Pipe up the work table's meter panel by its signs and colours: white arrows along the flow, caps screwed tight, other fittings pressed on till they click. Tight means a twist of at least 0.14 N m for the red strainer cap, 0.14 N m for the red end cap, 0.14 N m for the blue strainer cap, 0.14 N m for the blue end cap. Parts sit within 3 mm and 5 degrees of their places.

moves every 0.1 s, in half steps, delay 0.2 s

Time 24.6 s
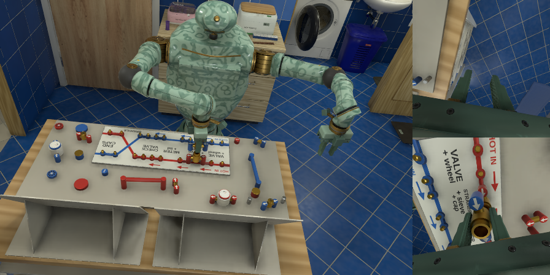C543 R516736490500600499505499400030e447677512 L640721475500600500600500508034e654678545

R500530604502510500500
R501538570502506500500
R501538534
R501524514502502500500
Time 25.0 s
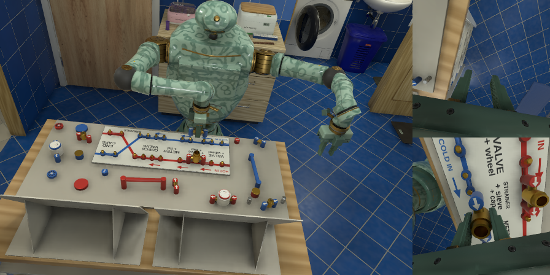C543 R516742511500600499498499400030e445681512 L640721475500600500600500508034e654678545

R500508506
hold
hold
R502506500
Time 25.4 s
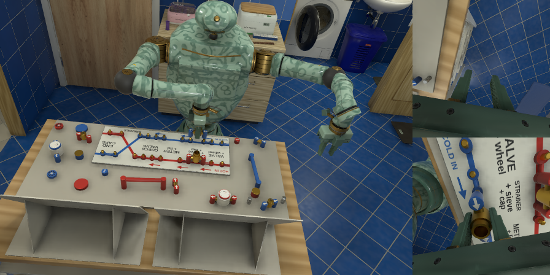C543 R516745513500600500497500400030e445683512 L640721475500600500600500508034e654678545

R502512500
R500514502
R500514502
R500516502
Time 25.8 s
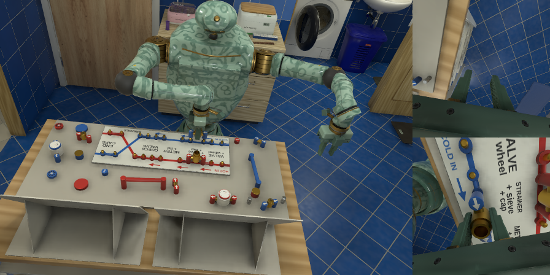C543 R517748513499600500498500400030e445684512 L640721475500600500600500508034e654678545

R500516500
R500518500
R500518502
R500518502
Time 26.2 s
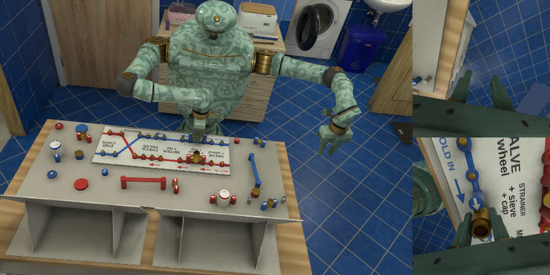C543 R517752513499600500498500400030e446687511 L640721475500600500600500508034e654678545

R500522500500500500500
R500524500
R500522500
hold
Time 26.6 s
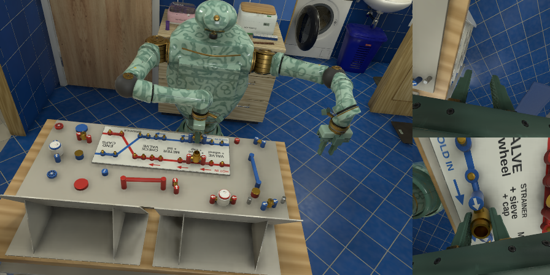C543 R516753513500600499497499400030e445687512 L639721475500600500600500508034e654678545

hold
R500510500
R500502500
R500498500
R500496500
hold
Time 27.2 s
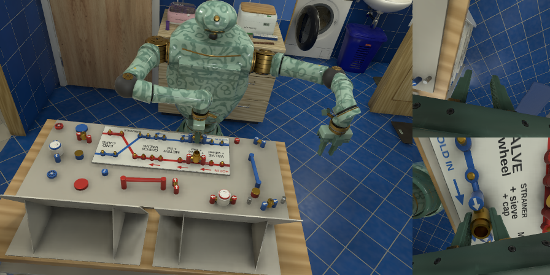C543 R516753513500600499498499400030e445687512 L640721475500600500600500508034e654678545

hold
R502498500500500502512
hold
R500498502
R498494502
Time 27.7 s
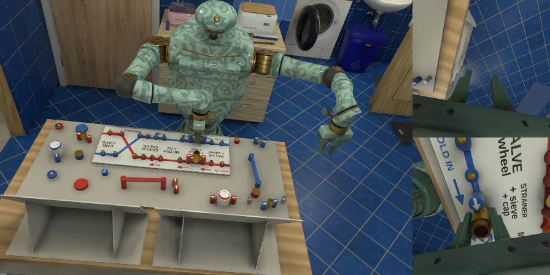C543 R517753513500600499497499400042e446687511 L640721475500600500600500508034e654678545

R498480502
R498462500
R492436498500502500500
R480420497502504500527
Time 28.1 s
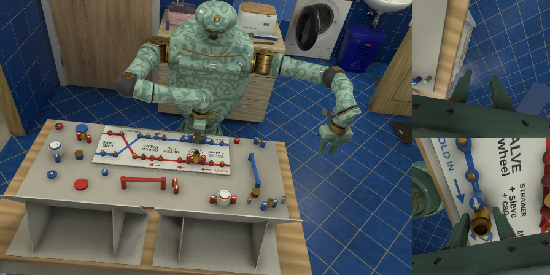C543 R517749513500600499497499400042e445684512 L640721475500600500600500508034e654678545

R444438490502514500500
R405468482500522500500
R387488478500526500500
R383498476500528502500
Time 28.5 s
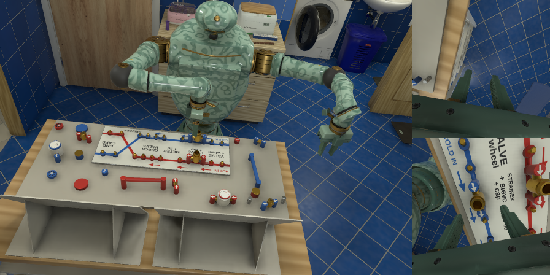C543 R508736511500600500490500400069e433677517 L640721475500600500600500508034e654678545

R385504476500528502500
R385506476500528502500
R383504474500528502500
R383504474500528502500
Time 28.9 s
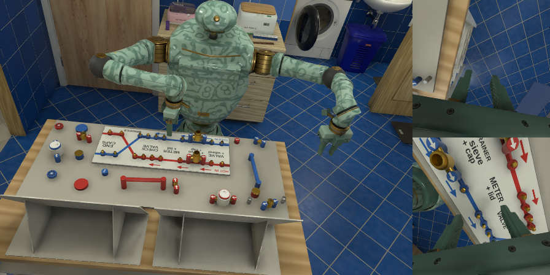C543 R483735506500600500470500405069e412678530 L640721475500600500600500508034e654678545

R383504476500528502500
R383504476500528502500
R383504474500528502500
R383506474500528502500
